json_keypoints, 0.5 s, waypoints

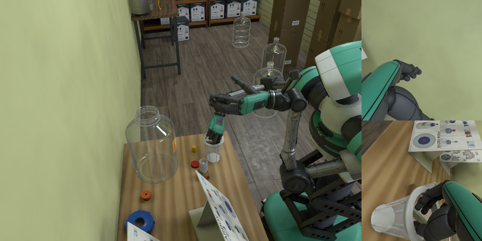R 521 -256 806, 34 -7 -94, 24 97 2, 19, tips 15 30 124, 23 63 126, 6 64 125, -10 40 66, -21 39 59. L 567 30 1302, 64 -75 16, -77 -63 13, 96, tips 15 12 123, 21 -106 124, 4 -106 125, -13 -107 122, -28 -104 102. Base. Camera 797 738 1763, -9 -78 -62, -98 17 -7
{"right": {"points": [480.6, -247.5, 919.1, 516.4, -274.8, 806.2, 525.9, -237.0, 806.8], "thumb": [14.9, 29.7, 124.2], "index": [23.3, 63.5, 125.6], "middle": [6.4, 63.9, 125.4], "ring": [-9.7, 40.3, 65.8], "little": [-21.3, 39.4, 59.3]}, "left": {"points": [489.9, 119.7, 1282.4, 522.5, -6.7, 1309.4, 611.4, 66.3, 1294.6], "thumb": [15.0, 12.0, 123.1], "index": [21.1, -105.6, 124.2], "middle": [4.0, -106.2, 125.3], "ring": [-12.6, -106.9, 121.5], "little": [-28.1, -104.4, 102.2]}, "base": [0.0, 0.0, 0.000]}

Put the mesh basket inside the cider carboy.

{"right": {"points": [480.6, -247.5, 919.5, 518.1, -267.8, 806.6, 524.2, -243.9, 807.0], "thumb": [14.9, 36.9, 124.2], "index": [23.4, 53.5, 125.9], "middle": [6.4, 54.4, 125.5], "little": [-21.0, 39.4, 59.3]}, "left": {"points": [489.7, 119.7, 1282.5, 522.3, -6.7, 1309.5, 611.2, 66.3, 1294.7]}}
